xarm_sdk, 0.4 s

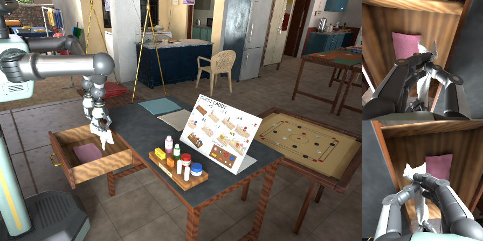R 411 -190 860, -1 -1 -100, -100 1 1, 1, tips 0 -16 143, 23 -10 142, 0 3 147, -23 5 143. L 414 -17 862, 0 0 -100, 100 0 0, 3, tips 0 16 143, 23 7 143, 0 -5 147, -23 4 145. Base. Camera -11 -1450 1565, 56 70 -45, 79 -61 4
right.set_servo_cartesian([410.7, -189.5, 860.4, 179.6, -0.8, -90.7])
right.set_gripper_position(8)
right.move_thumb(0.0, -15.5, 143.5)
right.move_index(23.0, -9.6, 142.0)
right.move_middle(0.0, 3.4, 147.4)
right.move_ring(-23.0, 4.6, 143.2)
left.set_servo_cartesian([414.2, -17.5, 861.6, -179.8, 0.0, 89.9])
left.set_gripper_position(21)
left.move_thumb(0.0, 15.9, 143.1)
left.move_index(23.0, 7.4, 142.7)
left.move_middle(0.0, -4.9, 146.5)
left.move_ring(-23.0, 3.7, 144.7)
base.move(0.0, 0.0, 0.0)

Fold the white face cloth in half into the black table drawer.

right.set_servo_cartesian([426.1, -188.8, 833.3, 179.5, -0.7, -90.2])
right.set_gripper_position(0)
right.move_thumb(0.0, -0.5, 136.4)
right.move_index(23.0, -10.6, 141.4)
right.move_middle(0.0, -11.0, 141.0)
right.move_ring(-23.0, 5.2, 143.2)
left.set_servo_cartesian([428.8, -16.4, 834.5, -180.5, 0.0, 89.9])
left.set_gripper_position(0)
left.move_thumb(0.0, 1.2, 136.9)
left.move_index(23.0, 10.0, 141.3)
left.move_middle(0.0, 7.2, 141.2)
left.move_ring(-23.0, 10.7, 141.5)
base.move(0.0, -0.1, 0.0)
